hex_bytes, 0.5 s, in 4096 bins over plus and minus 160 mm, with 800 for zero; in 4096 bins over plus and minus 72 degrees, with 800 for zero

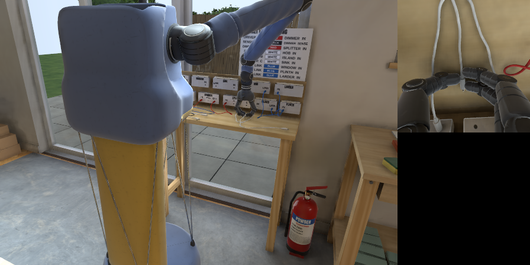R 307 523 1626, 5 100 8, -84 0 54, 5, tips 0 -18 159, 15 6 160, -15 13 160. Camera 1377, 1 37 93, 100 -1 0

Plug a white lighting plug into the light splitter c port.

800800800800800800FEF80082B7EA8008267F58007D67F6
